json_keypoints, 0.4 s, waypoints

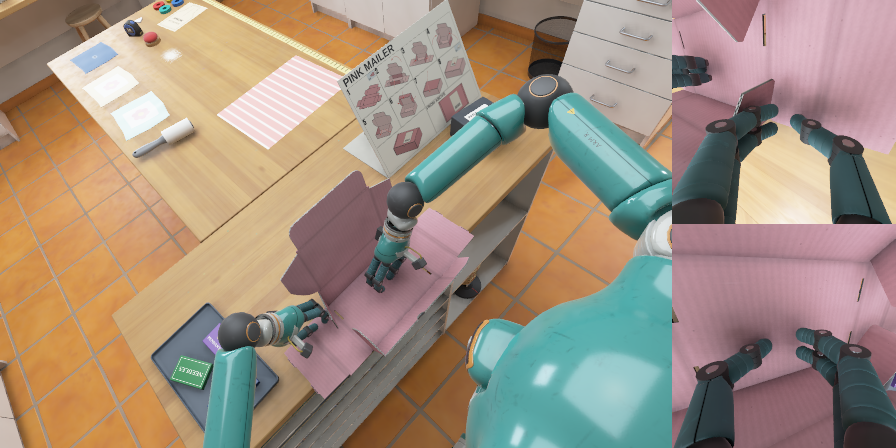R 436 -12 867, -2 37 -93, -5 93 37, 26, tips 0 -22 145, 12 21 146, -12 21 146. L 473 168 875, 1 -52 -85, -2 85 -52, 13, tips 0 16 146, 12 -14 147, -12 -14 146. Base. Camera 126 224 1697, 51 -26 -82, -66 -73 -18
{"right": {"points": [438.1, -56.2, 978.6, 437.3, -33.5, 858.6, 435.2, 8.9, 875.4], "thumb": [0.0, -21.9, 145.2], "index": [11.5, 21.0, 146.4], "middle": [-11.5, 20.8, 146.5]}, "left": {"points": [471.8, 230.8, 977.2, 472.4, 182.5, 866.1, 472.9, 154.5, 883.1], "thumb": [0.0, 15.6, 145.7], "index": [11.5, -14.3, 146.7], "middle": [-11.5, -14.3, 146.5]}, "base": [0.0, 0.0, 0.000]}

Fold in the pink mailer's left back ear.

{"right": {"points": [437.6, -56.8, 971.9, 436.4, -38.0, 850.2, 434.0, 13.0, 870.5], "thumb": [0.0, -30.7, 147.7], "index": [11.5, 21.4, 146.5], "middle": [-11.5, 21.2, 146.6]}, "left": {"points": [468.2, 165.0, 981.7, 468.7, 127.0, 866.6, 469.0, 96.8, 881.5], "thumb": [0.0, 16.2, 145.0], "index": [11.5, -15.8, 146.7], "middle": [-11.5, -14.2, 146.6]}, "base": [0.0, 0.1, 0.000]}
